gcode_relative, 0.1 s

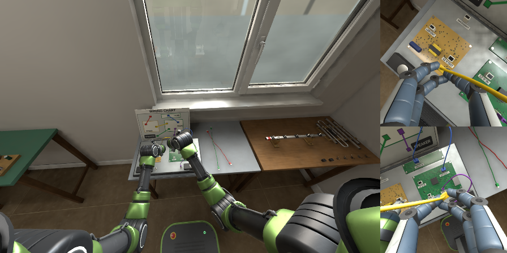R 567 28 960, 34 -19 -92, -33 -94 7, 0, tips 0 -9 144, 12 13 147, -12 -5 141. L 585 197 860, 28 30 -91, 57 -81 -10, 0, tips 0 7 143, 12 -15 148, -12 4 141. Base. Camera 112 -5 1668, 67 -5 -74, -7 -100 0

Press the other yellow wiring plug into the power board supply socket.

G4 P0
